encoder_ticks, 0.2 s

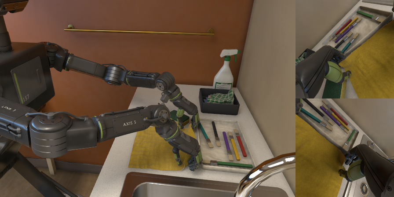R joints 85 17 -93 58 63 -54 45, 685 -91 934, 0 0 -100, 99 10 0, 22, tips 15 28 124, 21 65 126, 4 65 125, -12 65 122, -27 67 109. L joints 67 16 -54 59 39 -67 28, 693 125 936, 1 -1 -100, -99 11 -1, 23, tips 16 -27 124, 21 -67 125, 4 -65 125, -12 -65 121, -28 -66 109. Torso joints 440. Base. Camera 635 -685 1483, -12 88 -46, 99 14 0
3010,2243,988,2711,2761,1428,2561,22,15,28,124,21,65,126,4,65,125,-12,65,122,-27,67,109,2810,2231,1432,2714,2489,1290,2362,23,16,-27,124,21,-67,125,4,-65,125,-12,-65,121,-28,-66,109,440,0,0,2048

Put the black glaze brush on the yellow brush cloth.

3010,2243,988,2711,2761,1428,2561,21,15,29,124,21,65,125,4,65,125,-12,65,122,-27,68,109,2810,2231,1432,2714,2489,1290,2362,21,15,-29,124,21,-65,125,4,-66,125,-13,-64,122,-28,-68,109,440,0,0,2048
